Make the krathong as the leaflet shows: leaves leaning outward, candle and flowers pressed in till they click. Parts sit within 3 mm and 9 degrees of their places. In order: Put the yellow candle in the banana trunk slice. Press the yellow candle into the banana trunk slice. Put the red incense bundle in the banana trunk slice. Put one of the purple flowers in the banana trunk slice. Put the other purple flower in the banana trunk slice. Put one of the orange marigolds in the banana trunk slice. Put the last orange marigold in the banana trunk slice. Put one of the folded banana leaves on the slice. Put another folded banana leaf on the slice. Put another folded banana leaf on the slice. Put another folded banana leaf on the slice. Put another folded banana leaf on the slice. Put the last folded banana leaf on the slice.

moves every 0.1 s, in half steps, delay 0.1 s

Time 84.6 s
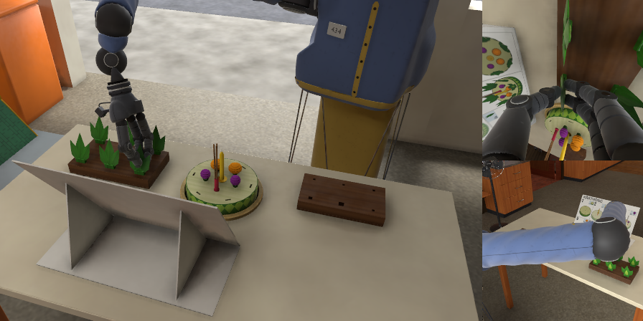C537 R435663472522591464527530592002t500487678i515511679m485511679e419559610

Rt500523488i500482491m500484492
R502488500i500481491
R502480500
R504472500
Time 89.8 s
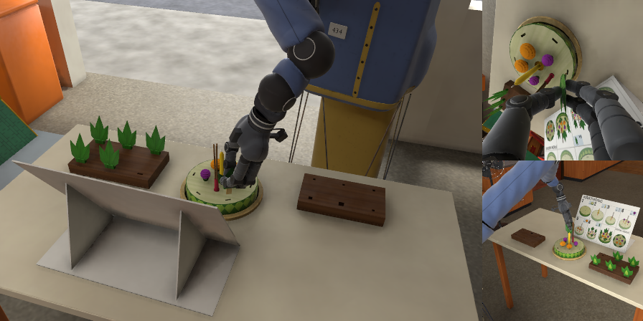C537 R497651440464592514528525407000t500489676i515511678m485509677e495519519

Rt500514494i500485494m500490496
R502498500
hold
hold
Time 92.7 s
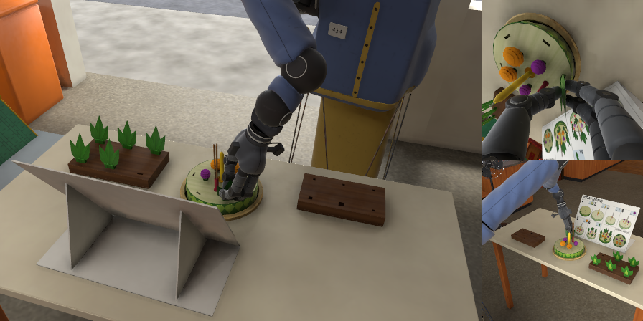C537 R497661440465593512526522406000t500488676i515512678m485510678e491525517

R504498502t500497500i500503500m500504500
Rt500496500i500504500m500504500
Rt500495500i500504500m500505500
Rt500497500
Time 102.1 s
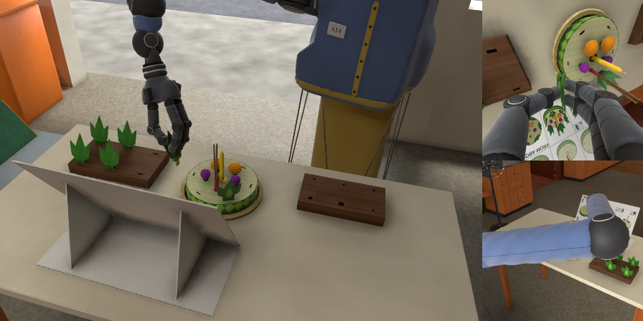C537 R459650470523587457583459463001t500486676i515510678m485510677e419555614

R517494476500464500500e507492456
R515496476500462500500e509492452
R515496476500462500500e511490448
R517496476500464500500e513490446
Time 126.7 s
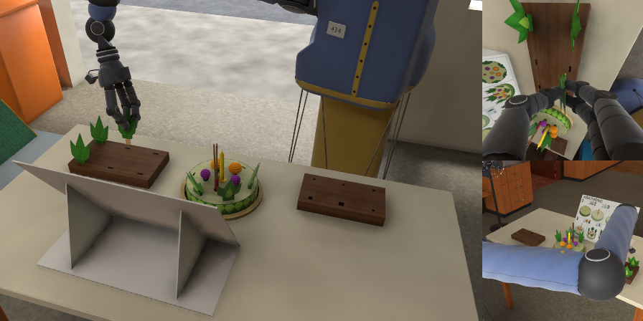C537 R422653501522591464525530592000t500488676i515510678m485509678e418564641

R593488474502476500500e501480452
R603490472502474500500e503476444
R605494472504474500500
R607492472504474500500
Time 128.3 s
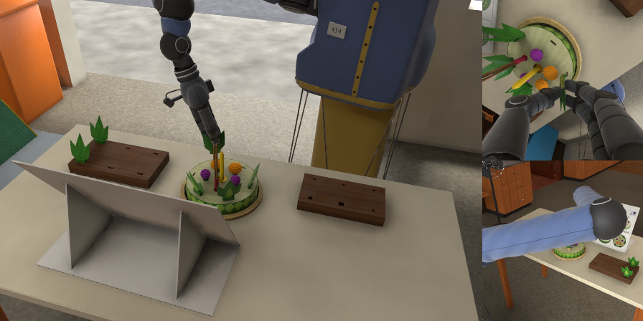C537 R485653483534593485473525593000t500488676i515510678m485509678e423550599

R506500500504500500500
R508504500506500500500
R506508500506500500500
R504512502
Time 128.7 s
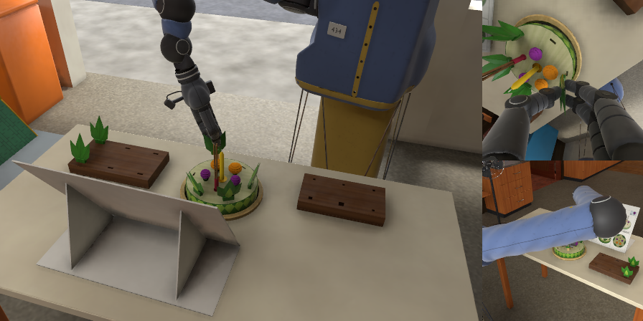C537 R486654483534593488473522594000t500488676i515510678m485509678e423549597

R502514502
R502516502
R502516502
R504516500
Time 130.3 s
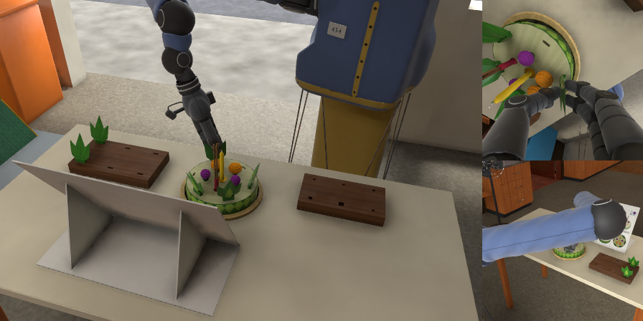C537 R486661483534593489473521594002t500487676i515512678m485510678e423552594

Rt500496500
Rt500498500i500503500m500505500
hold
R502494502
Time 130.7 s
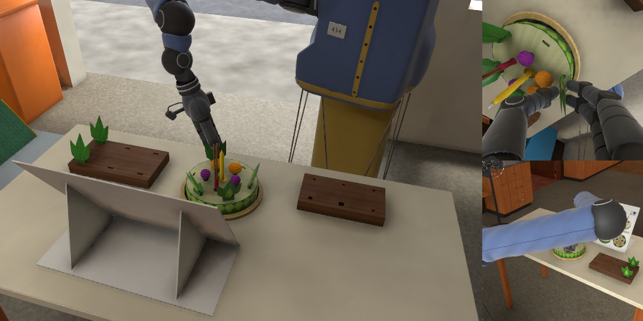C537 R486661483534593489473521594011t500482676i515516678m485514678e423552594

R502482506
R500466510
R498448514
R496436518t500499500
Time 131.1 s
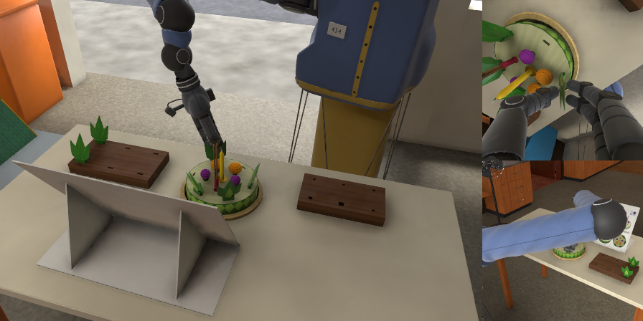C537 R485658484534593489473521594012t500482676i515517678m485517678e423551596

R486436518500506500500e499478540
R472444517498512498500e497486548
R444460513498520498500
R418476510496526498500
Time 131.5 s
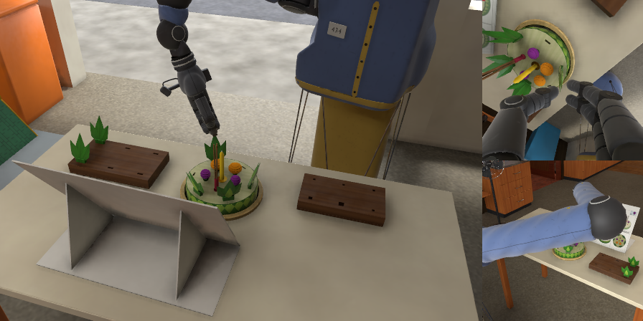C537 R482646488534593486478522595013t500481676i515517678m485517678e423547605

R402488506496530500500
R398496504496530500500e489522558
R396500500494532500500
R398500502494532502500
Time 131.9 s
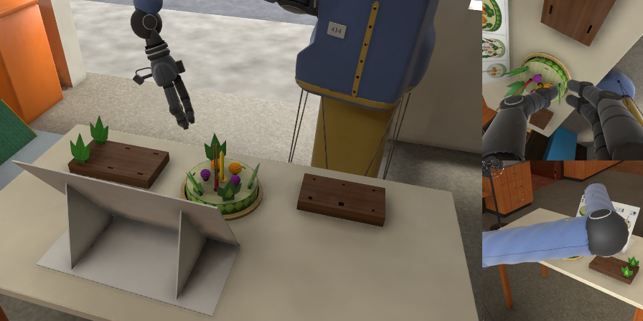C537 R462643489532592476498525597013t500481676i515517678m485517678e420551619

R396500502494532502500
R396500502496530502500e495520538
R396502500496522502500e497514526
R396502500498514502500e498508510
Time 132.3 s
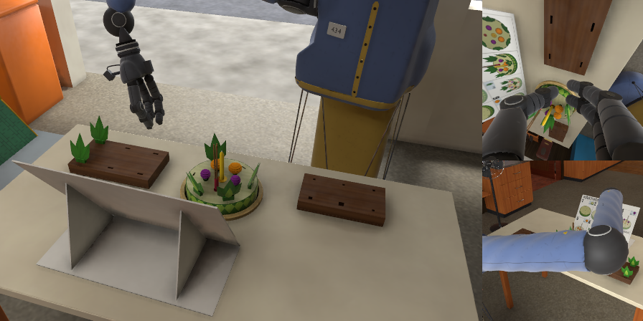C537 R442643490526591467518529594013t500481676i515517678m485517678e419556628

R396502500
R394500500
R396502500
R400502500
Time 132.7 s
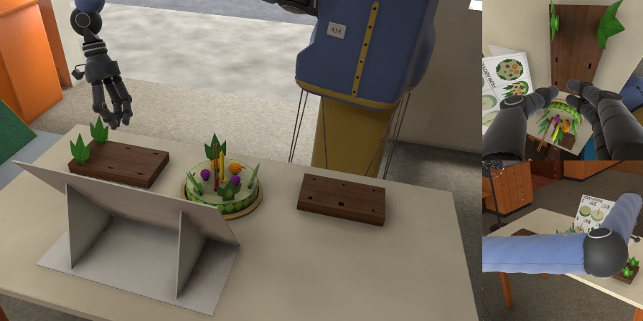C537 R415644490523590464526530592013t500481676i515517678m485517678e418557629

R412504498e499500472
R428506498e501496472
R452508497500502504500
R474508497
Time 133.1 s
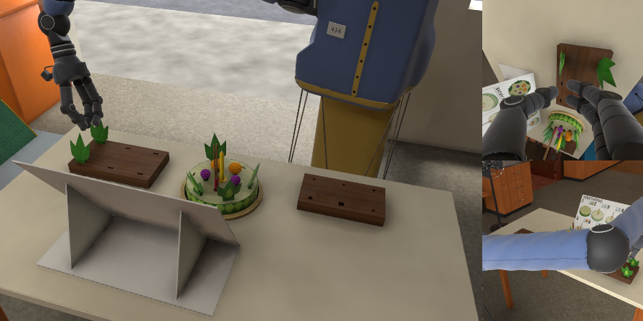C537 R396646490524590464526530592013t500481676i515517678m485517678e418557624

R492504498
hold
hold
hold
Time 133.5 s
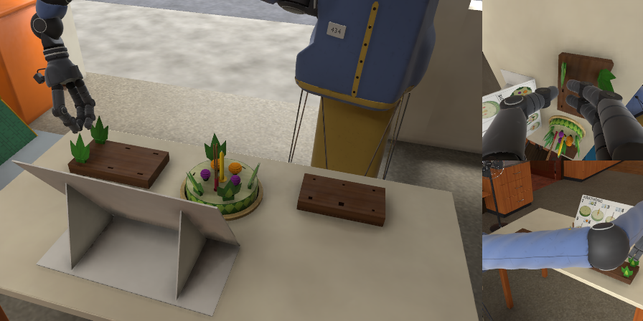C537 R392648489522591464526530592013t500481676i515517678m485517678e418557622

hold
R502506496t500497500i500503500m500503500
R502518492
R502532488i500503500
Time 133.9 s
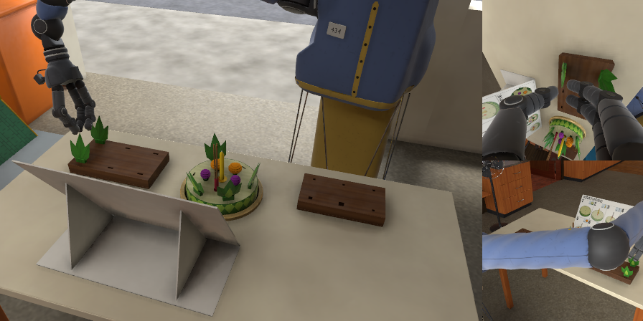C537 R392649488522591464526530592016t500480676i515518678m485518678e418557621

R500540486
R500544486
R500544488
R500534490
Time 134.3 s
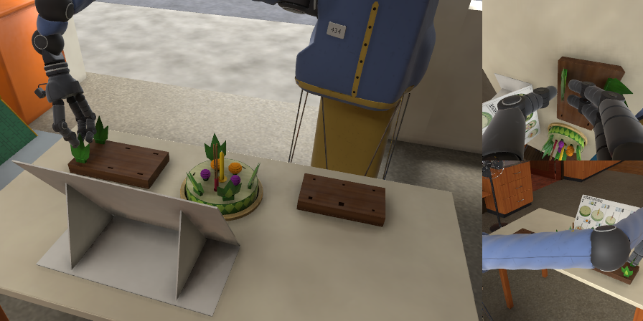C537 R391658485522591464526530592019t500478676i515520678m485520678e418561618

R502522494
R502508496498502502500
hold
hold
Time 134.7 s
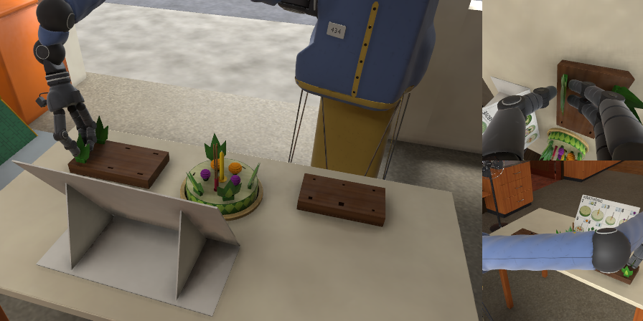C537 R390663484521591464527530592019t500478676i515520678m485520678e417564616

R504496502500500500500
Rt500503500i500496500m500496500
Rt500504500i500495500m500495500
R502496500t500504500i500495500m500495500
Rt500504501i500495500m500495500
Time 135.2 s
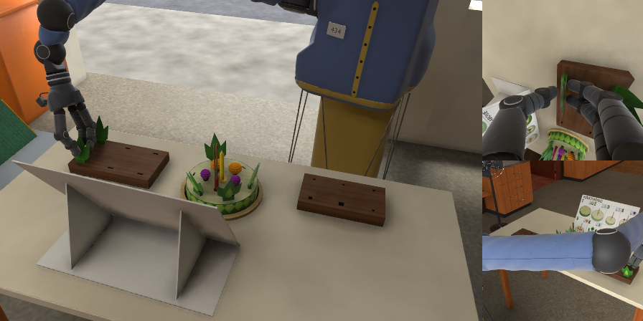C537 R391663484521591464527530591013t500481676i515516678m485517678e417564616

Rt500504501i500495500m500495500
Rt500505500i500495500m500495500
Rt500506500i500494500m500494500
Rt500503500i500495500m500495500
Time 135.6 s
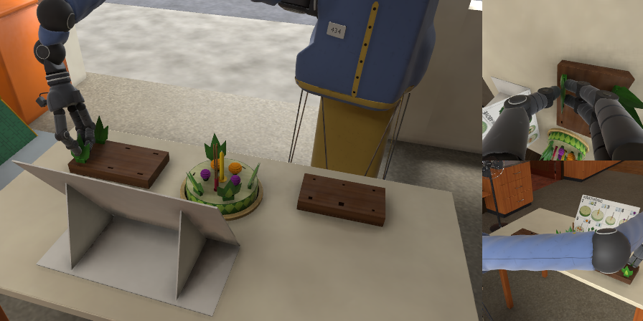C537 R391663484521591464527530591004t500486677i515512678m485511678e417564616

Rt500509496i500493497m500494497
Rt500518491i500487493m500488493
Rt500524486i500482490m500483490
R502490500t500523488m500484492
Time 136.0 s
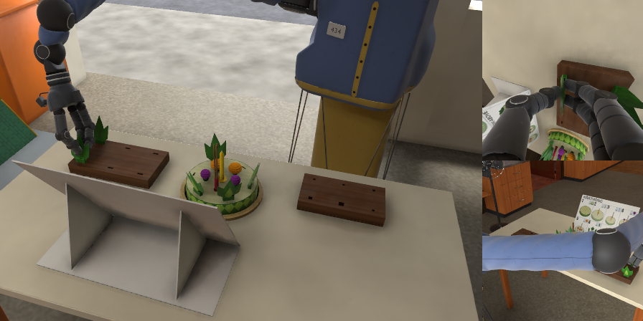C537 R391663484521591464527530591000t500487677i515510678m485509678e417564616

R502480502i500480490m500483492
R504470502i500480491
R504464500e504484496
R502466500t500520490i500482492m500485494
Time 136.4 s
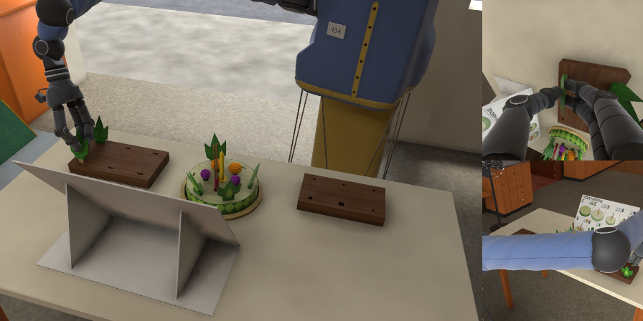C537 R391659484521591464527530591000t500488676i515511678m485509677e417563617

R502470500t500515493i500485494m500489496
R502484502
hold
Rm500488495
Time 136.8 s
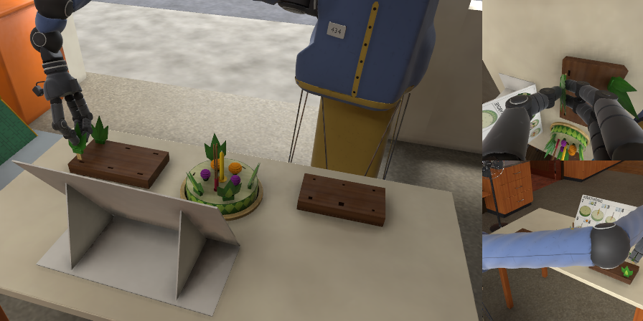C537 R390655484521591464527531591000t500488676i515511678m485509678e418559617

hold
R506494500
R514486500500502500500
R528480499500504500500
R552476499502506500500
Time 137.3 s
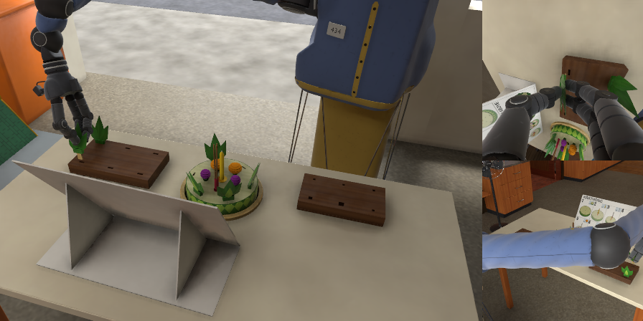C537 R391654484521591464527530591000t500488676i515511678m485509678e418559617

R574476496502510500500
R596476494502514500500
R606480496504516500500e500496514
R610482496504518498500t500516492i500483492e500496508
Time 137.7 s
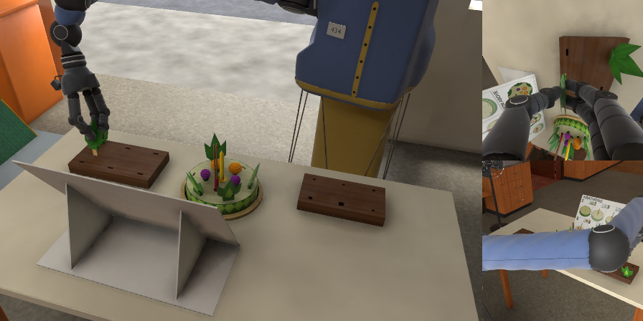C537 R406650483518591463534529589000t500488676i515511678m485509678e418559622

R612484494504518498500t500519491i500481491m500486494e500496502
R610486496504516498500t500521490i500480490m500484493e502494492
R610486496504516498500t500522489i500479490m500483492e504490484
R610484496504516498500e504490480
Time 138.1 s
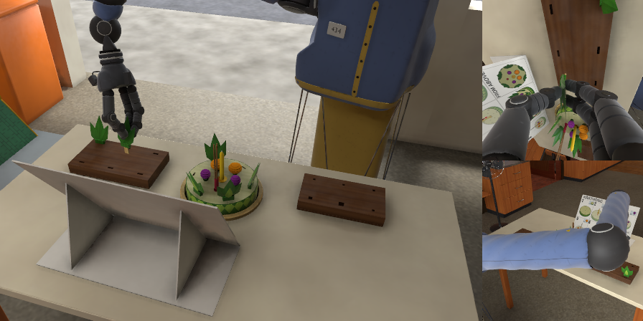C537 R429647482513592463546527585000t500488676i515511678m485509678e418557622

R610484496504516498500e503490474
R610486494504516496500e505486468
R612486494504516496500e507482462
R612486496504516498500e509480456
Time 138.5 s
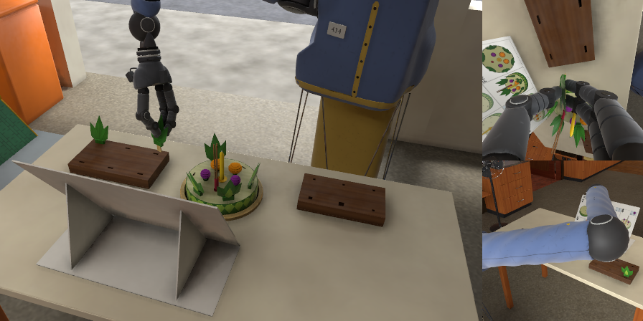C537 R452645481510593464557524579000t500489676i515511678m485509678e420553617

R612484496504516498500e511478452
R610484496504514498500e515476446
R608486496502512498500e517476444
R610486494e519476442
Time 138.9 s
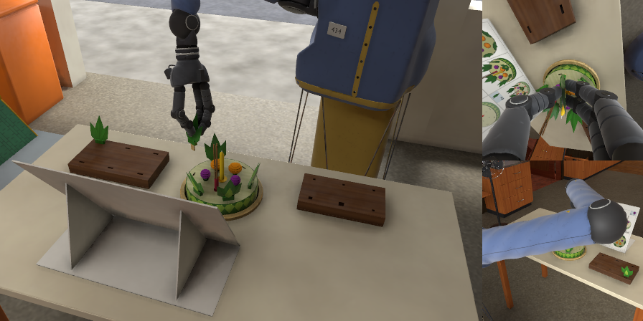C537 R472643479507594465565522573000t500489676i515511678m485509678e423547605

R610490496e521478440
R604504496e521488438
R594520496t500517492i500482491m500488494e519498438
R566538499t500515493i500484492m500489495e511512450
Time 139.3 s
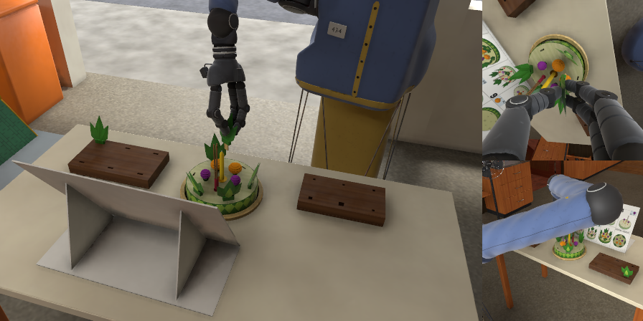C537 R495641478506594465568522570000t500489676i515511678m485509678e428541591

R540548501
R518542502500500498500t500516493i500483492m500488495
R508530502t500515493m500489495
hold
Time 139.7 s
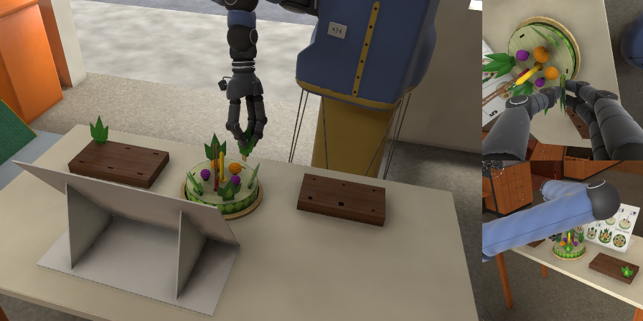C537 R507651477506594466568521570000t500488676i515511678m485509678e429544581

hold
R502496500
R502498500
hold
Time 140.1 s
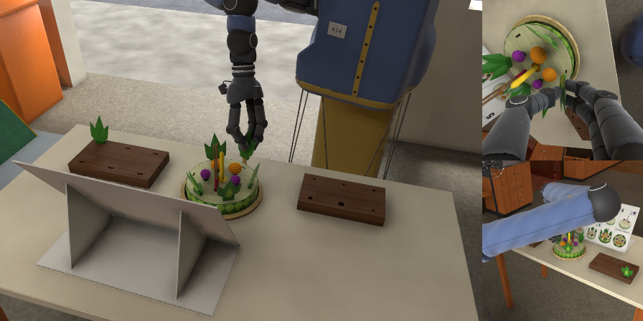C537 R508653477507594466568521570000t500488676i515511678m485509678e429545581

hold
R502500502
R500504502
R500508500498500502500
R502512500
R504516502
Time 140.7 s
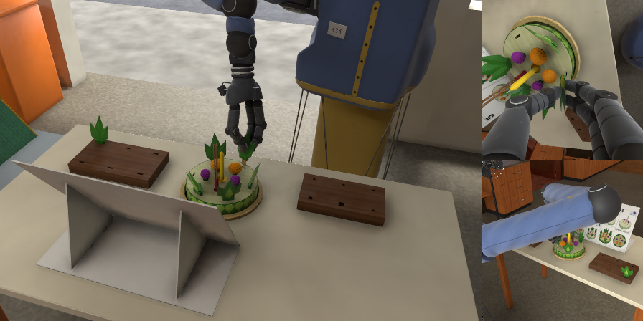C537 R507654477506593465568522570000t500488676i515511678m485509678e428546581

R504516502
R502516500
R502516500
R502518502
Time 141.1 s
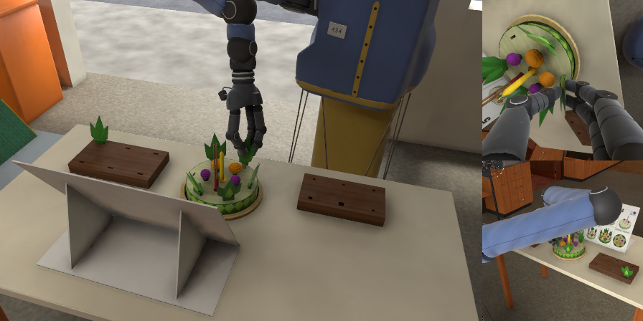C537 R507658477506593465568522570000t500488676i515511678m485509678e428549580

R504516502e496510500
R504510500
hold
Rt500517492i500482491m500487494
